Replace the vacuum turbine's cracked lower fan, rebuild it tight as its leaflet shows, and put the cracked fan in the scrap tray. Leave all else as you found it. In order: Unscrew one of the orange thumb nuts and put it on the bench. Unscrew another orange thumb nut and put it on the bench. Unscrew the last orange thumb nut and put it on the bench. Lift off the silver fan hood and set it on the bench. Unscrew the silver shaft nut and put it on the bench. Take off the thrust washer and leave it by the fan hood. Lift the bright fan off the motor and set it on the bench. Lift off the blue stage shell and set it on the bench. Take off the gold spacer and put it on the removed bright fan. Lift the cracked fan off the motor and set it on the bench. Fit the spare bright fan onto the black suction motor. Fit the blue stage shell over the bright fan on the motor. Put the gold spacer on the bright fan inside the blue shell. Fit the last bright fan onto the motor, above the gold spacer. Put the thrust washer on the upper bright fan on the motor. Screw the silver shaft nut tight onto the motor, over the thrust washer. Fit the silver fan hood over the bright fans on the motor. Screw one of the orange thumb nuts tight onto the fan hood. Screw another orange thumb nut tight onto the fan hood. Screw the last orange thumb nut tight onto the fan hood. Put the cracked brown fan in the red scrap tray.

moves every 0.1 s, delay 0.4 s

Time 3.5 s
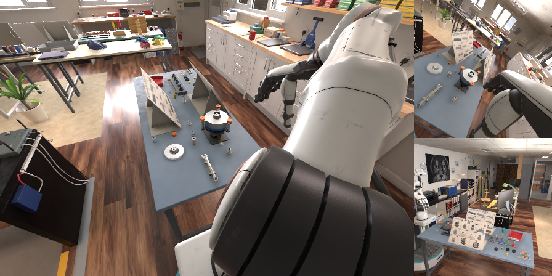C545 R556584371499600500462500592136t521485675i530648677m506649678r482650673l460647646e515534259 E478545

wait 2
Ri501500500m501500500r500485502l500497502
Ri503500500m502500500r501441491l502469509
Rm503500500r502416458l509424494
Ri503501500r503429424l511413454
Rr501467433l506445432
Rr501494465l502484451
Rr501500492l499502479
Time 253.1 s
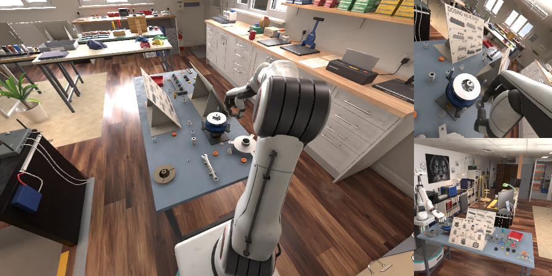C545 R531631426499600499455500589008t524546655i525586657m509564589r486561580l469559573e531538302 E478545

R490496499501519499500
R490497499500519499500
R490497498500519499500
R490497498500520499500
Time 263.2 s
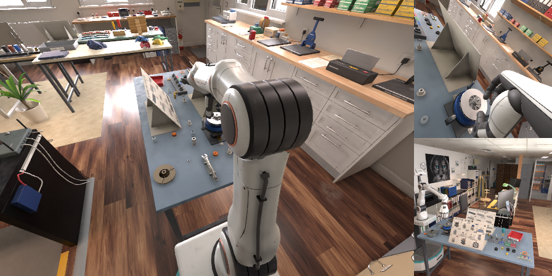C545 R507628417500600501561499579021t524537654i524596657m509562605r486557593l470556585e518535291 E478545

R473535462499502501500
R474537463
R475538465498501501500
R476537466498501501500
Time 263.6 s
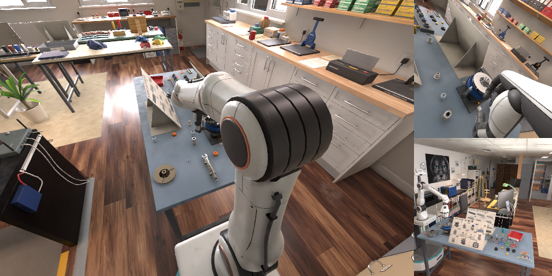C545 R494639400501600502563498578021t524537654i524596657m509562605r486557593l470556585e518533284 E478545

R480531471
R485524478499501501500
R491519486
R496515493
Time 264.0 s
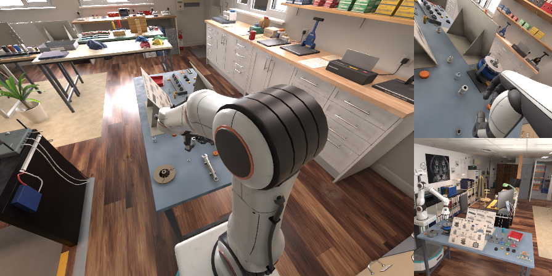C545 R483655384501600501565498576021t524537654i524596657m509562605r486557593l470556585e514534285 E478545

R499509497
hold
hold
hold
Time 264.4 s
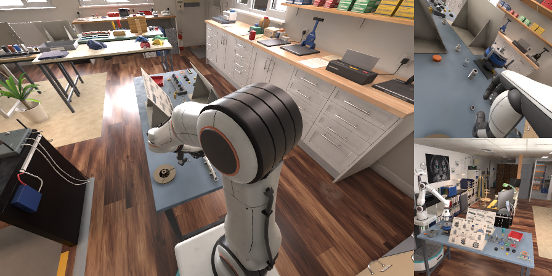C545 R477665375501600501566499575021t524537654i524596657m509562605r486557593l470556585e510535288 E478545

hold
hold
R501499501
hold
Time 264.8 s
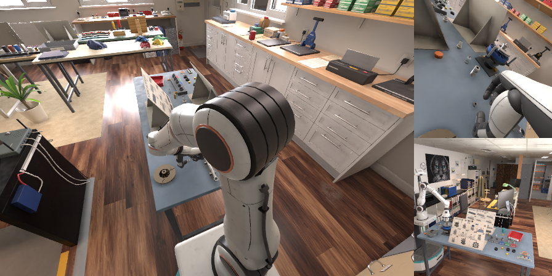C545 R477667375500600501566499575021t524537654i524596657m509562605r486557593l470556585e510535288 E478545

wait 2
R499504504500501500500t501505500i501495500
R497509507500502500500
R498513506i500495500
R499513503t500502500i500495500
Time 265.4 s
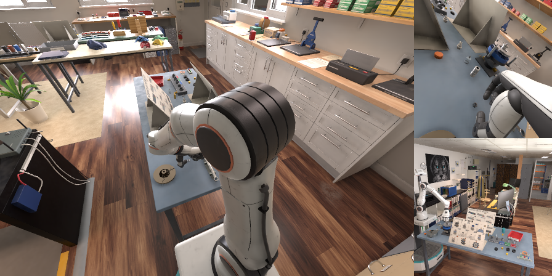C545 R477667375500600501566500575021t524537654i524596657m509562605r486557593l470556585e510535288 E478545

R500511501
R501508500t500502500
R501504499t499503500
Rt500503500
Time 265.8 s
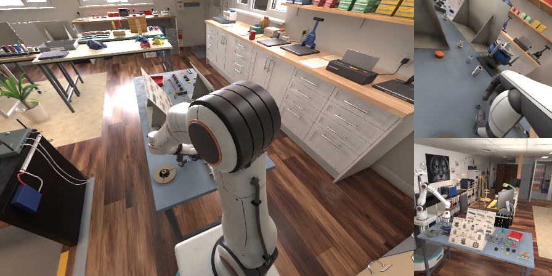C545 R476671378500600500567500574014t525541654i524591657m509562605r486557593l470556585e506537293 E478545

Rt500501499i500498499l500500499
Rt501503498i501494498m500500496r500500497l500501497
Rt500503498m500499495r500500496l501500496
Rt500505498i501494498r500500496l501501496
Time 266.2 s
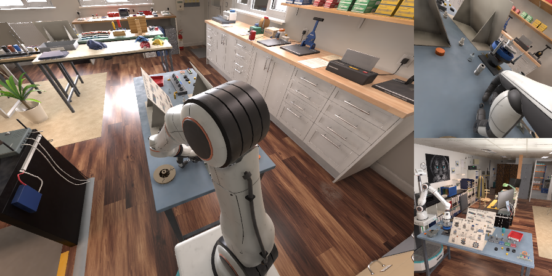C545 R476674378500600501567499574009t524544655i525588656m509562605r486557593l470556585e505537294 E478545

R500499500t500505499i501495499m500500495r500500496l501501496
Ri501496499m500500495r500500496l501501497
Rt500503500i500497500r500501496l500501497
Rt500500501i500499501m500500496r500501496l500501497
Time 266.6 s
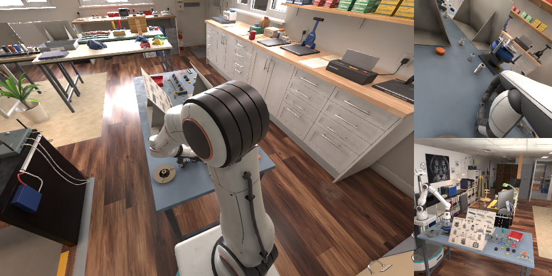C545 R476674378500600501567499574003t525547653i526583654m509561601r486557590l470556581e505537294 E478545

Rm500502498r499501497
R501500499t500501500i500498500r499501499l500500499
Rt500502500i500498500m500501502r499501501l500499501
hold
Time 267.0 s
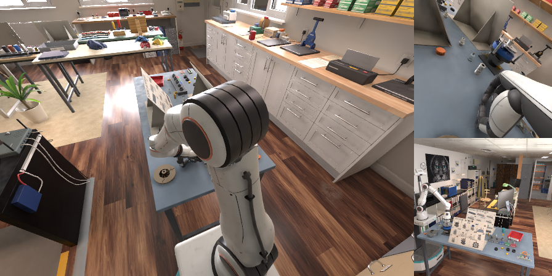C545 R475674378500600501567499574000t525550653i526580654m509561596r486558586l470557577e505537294 E478545

Ri500498500l501499502
Ri500497500m500500501r500500501
R501499500t500502500
hold
R501499499
Rt501504499i501497499
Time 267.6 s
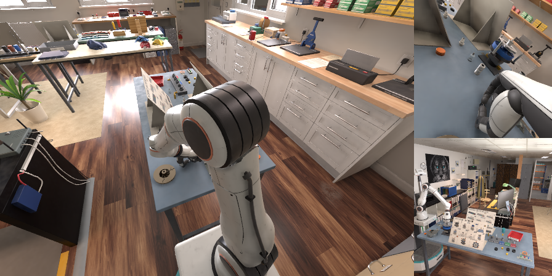C545 R475674378500600501567499574000t524551653i526579655m509562595r486559585l469557577e505537294 E478545

R501499499
hold
R500499500i500496498
hold
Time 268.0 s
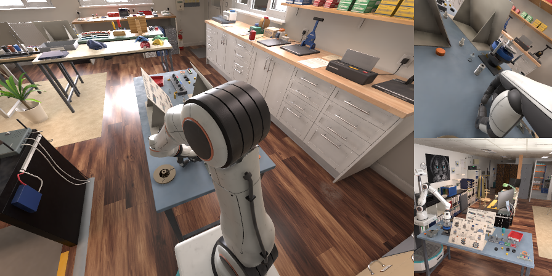C545 R475673378500600501567499574000t524551654i526579656m509562596r486559586l470557578e505537294 E478545

Rt501505498i501494497m500500498r500501498l500501498
R501498500
R502490501t500506498i501493497m500501497r500501497l500501497
R504481503t500507497m500501497r500501497
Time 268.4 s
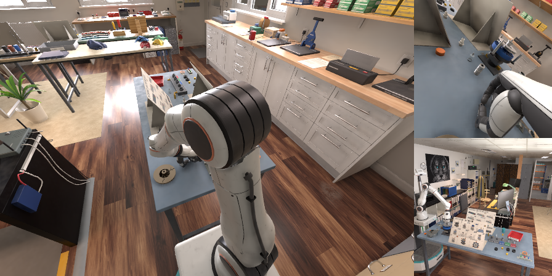C545 R475673378500600501567499574000t525551654i526579656m509562596r486559586l470557578e505537294 E478545

R510476509t500508497i501493497m500501497r500501497l500501498
R516474516500499500500
R522469524t501508497m500501498r499501498l500501498
R525463529500499500500
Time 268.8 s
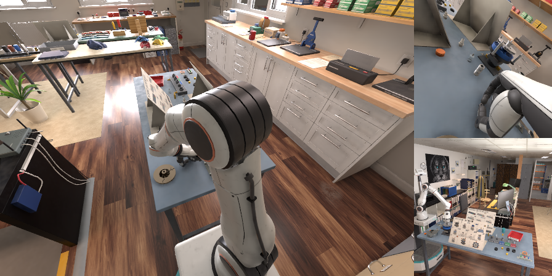C545 R476670378500600501567499574000t524551655i526578656m509563593r486559583l469558575e507536292 E478545

R528460531500498499500
R529460532
R530461533501499500500
R531463534501498500500
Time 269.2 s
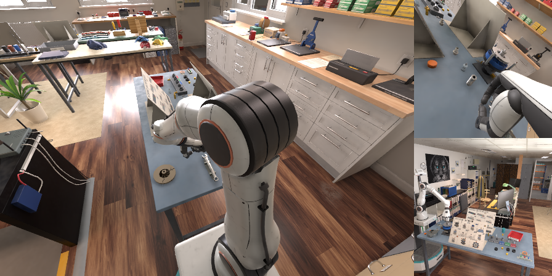C545 R483658387500600500566500575000t524551655i526578657m509564590r486560580l469559573e514534288 E478545

R533466536501498499500
R533471537501498499500
R531477535
R528481531501499499500
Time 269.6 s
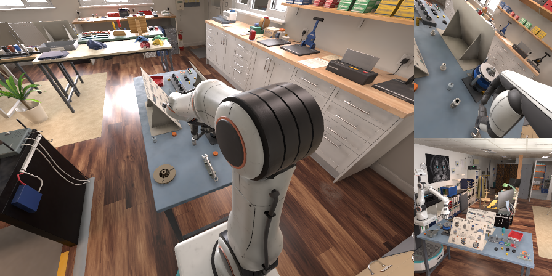C545 R495641401499600500564501577000t524551655i526578657m509564590r485561580l468559572e518534287 E478545

R523489525501499499500
R518497520
R511506512
R505510505
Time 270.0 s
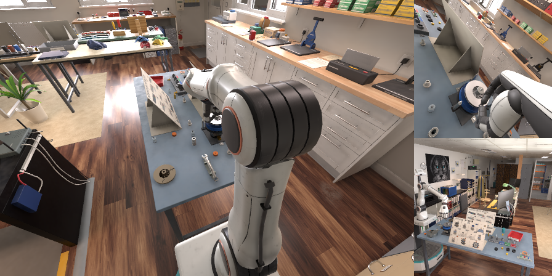C545 R509629417499600499562501578000t524551655i526578657m509564590r485561580l468559572e518535294 E478545

R502508501
R501502499501499500500
R500499499501499500500
hold
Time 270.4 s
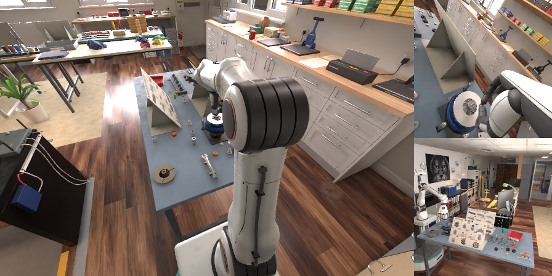C545 R516629425500600499561501579000t524551655i526578657m509564590r485561580l468559572e519537298 E478545

R499500500
R496500503
R493499505
R493499505
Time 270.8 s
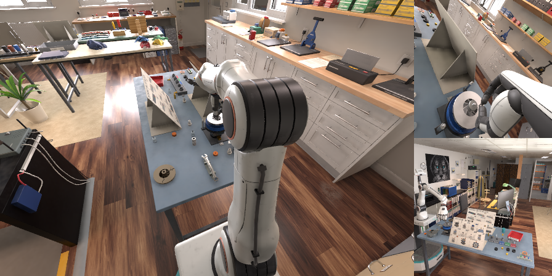C545 R516630425500600500561500580000t524551655i526578657m509564590r485561580l468559572e519537298 E478545

R495500504
R498501502t502508496i502492495m500500499r500501499
R500502500
R501504499
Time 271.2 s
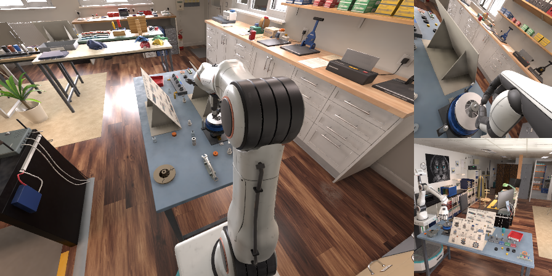C545 R514630427500600500561500579000t524551655i526578657m509564590r485561580l468559572e518537300 E478545

R501505499
R501505499
R500505499
R500503499
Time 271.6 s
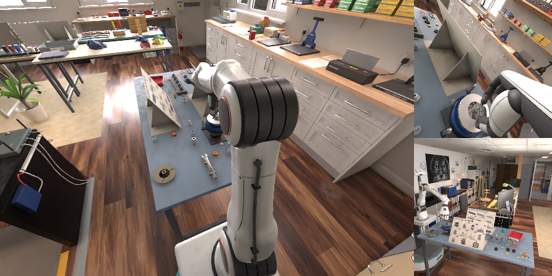C545 R513631428500600500561500579000t524551655i527578656m509564589r485561580l468559572e518538302 E478545

hold
hold
R499502499500520500500
R499502498500539500500
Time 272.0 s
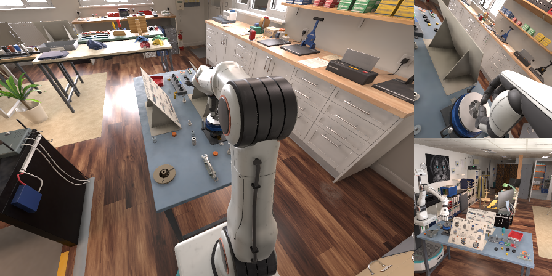C545 R513633428500600501561500579000t524551654i527578656m509564589r485561579l468559572e517538302 E478545

R498502498500545500500
R497502498499545500500
R497502499499545500500
R497502499499542500500
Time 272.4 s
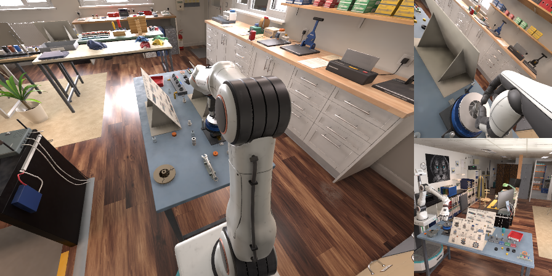C545 R513633428500600501581500559000t524551654i527578656m509564589r485561579l468559572e515540308 E478545

R497502499499541500500
R498502499498535500500
R498502500498530500500
R498502499499528500500
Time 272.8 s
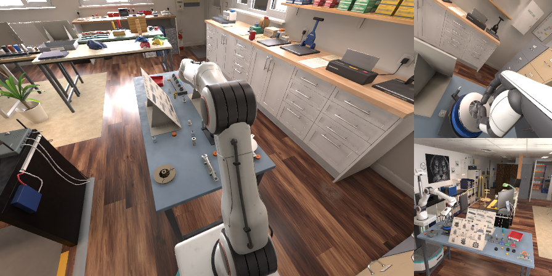C545 R512633427500600502600500496000t524551654i527578656m509564589r485561579l468559572e508552325 E478545

R498502499500523501500
R499503499499512501500
hold
hold
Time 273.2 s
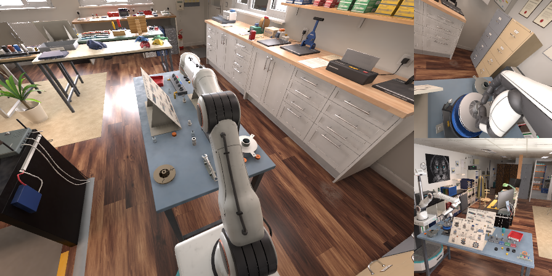C545 R511633427501600501586499450000t524551654i527578656m509564589r485561579l468559572e506566339 E478545

Rt502506498i501493497
R499502499t500503499i500497499
Rt500499500i500501500
hold
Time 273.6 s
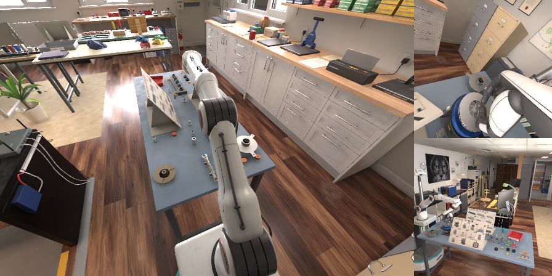C545 R511633427501600500581499441000t525551654i527579656m509564589r485561579l468559572e506570342 E478545

Rt500497500i500502500
Rt500497500i500503500
Rt500497500
Rt500499500i500502500
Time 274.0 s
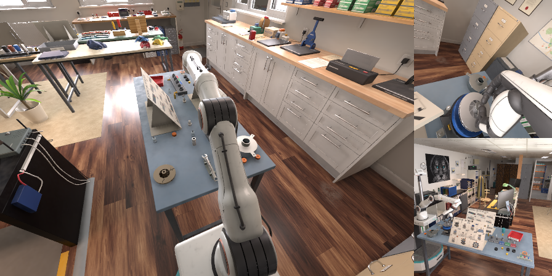C545 R511634427501600500581499441000t525551654i527579656m509564589r485561579l468559572e506571342 E478545

Ri499503500m500499503r500499502l500499502
Rt500501500m500498509r500496505l501498505
Ri499502501m500497511r501495507l502496506
R501498499500491500500m499498510r500498508l501498507
R502498499500479500500m499500507r500500506
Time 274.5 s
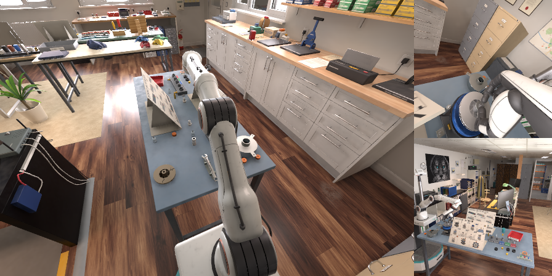C545 R511634427501600499581499441005t524547654i527583656m509564589r485561579l468559572e506571342 E478545

R501498499501474500500m500500503r500500503l501500505
R500499499501471500500m500501503r500500503l501500502
R500498500501466500500r500500503l501500503
R501498500501462500500m500501502r500500503
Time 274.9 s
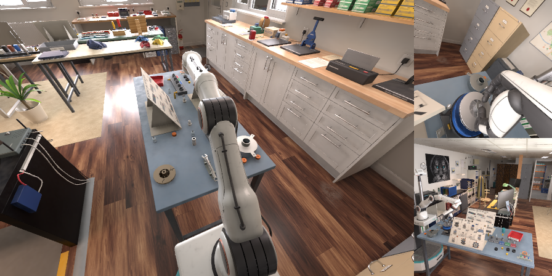C545 R511634426501600499586499449004t524548654i525585657m509561601r486557588l469556580e506566338 E478545

R501497499501459500500
R501497499501457500500m500500501r500500501
R501497499501456500500
R501498500501455500500
